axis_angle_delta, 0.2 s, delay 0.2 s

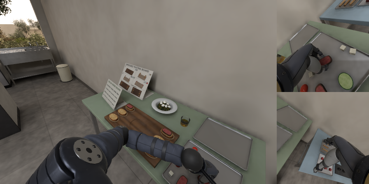R 501 -261 313, 0 0 -100, 100 0 0, 96, tips 15 -12 123, 21 106 124, 4 106 125, -13 107 122, -28 104 102. L 476 45 22, -4 -13 -99, -96 29 0, 17, tips 15 -24 125, 15 -70 126, 6 -43 74, -10 -40 66, -21 -39 60. Base. Camera 107 70 619, 54 67 -51, 78 -63 0

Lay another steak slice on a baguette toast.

right position: 0.0 0.0 0.0; thumb: 0.0 0.0 0.0
left position: -0.9 4.6 5.1; rotation: -0.01 -0.03 1.00 1.6; gripper: 0.2; thumb: 0.0 -0.8 -0.2; index: 0.1 0.8 -0.2; middle: 0.0 0.0 -0.5; ring: 0.0 0.0 -0.5; little: 0.1 0.0 -0.3
base: 0.0 0.0 0.0
